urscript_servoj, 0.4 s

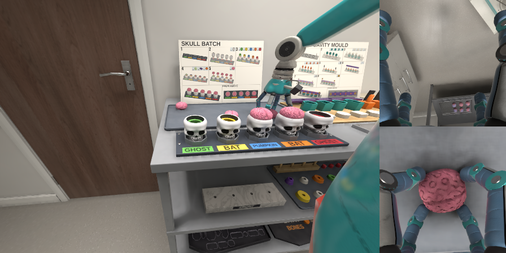R joints 18 110 -52 101 107 -53 -4, 287 -614 23, 0 1 -100, 100 5 0, 55, tips 0 -34 123, 34 0 124, 0 34 123, -34 0 123. L joints 91 88 -69 110 -69 99 -46, 396 370 265, 0 0 -100, 0 -100 0, 126, tips 0 73 123, 73 0 123, 0 -73 123, -73 0 123. Torso joints 474. Base. Head -41 29. Camera 144 -60 214, 66 -58 -48, -66 -75 0
servoj([0.3115, 1.9176, -0.9118, 1.7636, 1.8659, -0.9316, -0.0754]) # right
rq_move(144) # right
set_thumb([0.000, -0.034, 0.123]) # right
set_index([0.034, 0.000, 0.124]) # right
set_middle([0.000, 0.034, 0.123]) # right
set_ring([-0.034, 0.000, 0.123]) # right
servoj([1.5932, 1.5415, -1.2028, 1.9165, -1.2043, 1.7203, -0.8081]) # left
rq_move(0) # left
set_thumb([0.000, 0.073, 0.123]) # left
set_index([0.073, 0.000, 0.123]) # left
set_middle([0.000, -0.073, 0.123]) # left
set_ring([-0.073, 0.000, 0.123]) # left
set_torso([0.474])
set_base([0.000, 0.000, 0.0000])
set_head([-0.7222, 0.4982])

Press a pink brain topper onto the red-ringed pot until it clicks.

servoj([0.3113, 1.9177, -0.9120, 1.7656, 1.8645, -0.9311, -0.0736]) # right
rq_move(190) # right
set_thumb([0.000, -0.022, 0.120]) # right
set_index([0.017, 0.000, 0.119]) # right
set_middle([0.000, 0.019, 0.119]) # right
set_ring([-0.018, 0.000, 0.119]) # right
set_base([0.000, 0.000, 0.0002])
